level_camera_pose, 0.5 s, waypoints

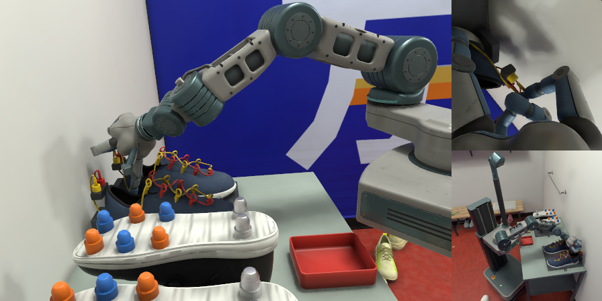R -306 275 817, -73 43 53, -32 -90 29, 81, tips 0 -124 138, 8 0 129, 0 -24 98, -8 0 129. Base. Camera 433, -2 34 94, 100 7 0
R423569454427543553468410529081t500500500i500500500m500500500r500500500 B500500500

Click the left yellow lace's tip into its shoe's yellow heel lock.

R424569454426538555472408527081t500498498i493500494m500500501r506500495
